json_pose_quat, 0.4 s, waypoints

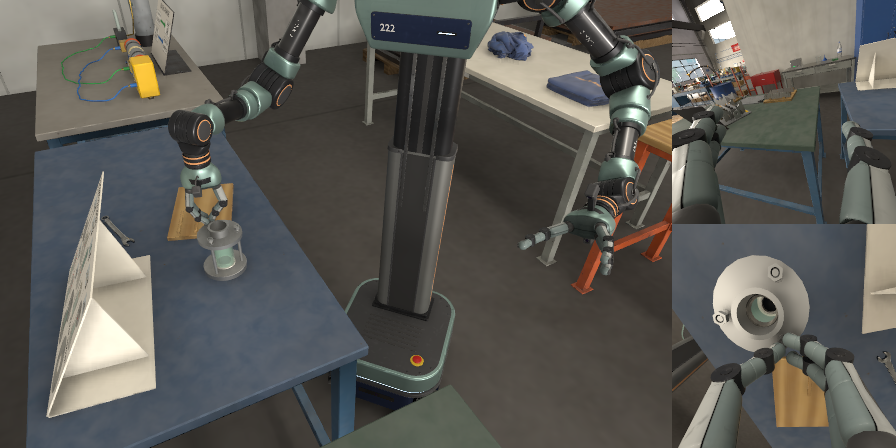R 481 -400 134, 0 0 -100, 52 -86 0, 0, tips 0 -7 144, 12 7 146, -12 10 146. L 468 381 247, 91 -40 -7, -41 -87 -28, 126, tips 0 75 145, 12 -74 147, -12 -74 147. Base. Camera 1235 227 808, -75 -29 -60, -36 93 0
{"right": {"position": [0.481, -0.400, 0.134], "rotation": [0.001, -0.963, -0.268, -0.002], "gripper": 0.000, "thumb": [0.000, -0.007, 0.144], "index": [0.012, 0.007, 0.146], "middle": [-0.012, 0.010, 0.146]}, "left": {"position": [0.468, 0.381, 0.247], "rotation": [0.045, 0.688, -0.250, 0.680], "gripper": 0.126, "thumb": [0.000, 0.075, 0.145], "index": [0.012, -0.074, 0.147], "middle": [-0.012, -0.074, 0.147]}, "base": [0.000, 0.000, 0.000]}

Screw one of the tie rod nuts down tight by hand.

{"right": {"position": [0.484, -0.403, 0.126], "rotation": [-0.002, -0.800, -0.600, -0.001], "gripper": 0.006, "thumb": [0.000, -0.012, 0.146], "index": [0.012, 0.010, 0.146]}}
